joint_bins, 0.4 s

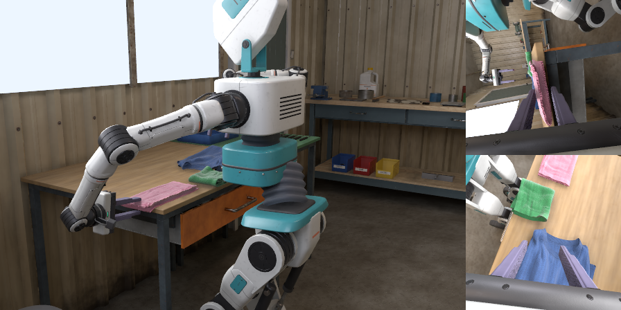R joints 127 73 -121 111 -62 79 -66, 398 -284 962, 0 34 -94, 98 17 6, 70. L joints 68 64 -123 70 9 81 -52, 374 264 799, 0 -99 -14, 0 14 -99, 34. Torso joints 314. Base. Camera -670 1351 1303, 51 -83 -22, -85 -52 0

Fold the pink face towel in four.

128 128 128 128 128 128 128 140 130 130 128 131 127 127 130 33 128 128 128 128
